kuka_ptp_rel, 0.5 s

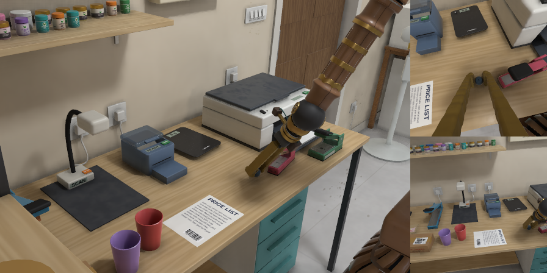R joints -52 23 130 -76 29 -53, 566 460 828, 55 -6 -84, -10 -99 0, 27. Camera -144 1505 1584, 60 -66 -46, -73 -69 3

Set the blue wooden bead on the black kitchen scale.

PTP_REL {A1 0.05, A2 -1.57, A3 -0.57, A4 3.67, A5 0.60, A6 -4.25}
GRIP(0.0)
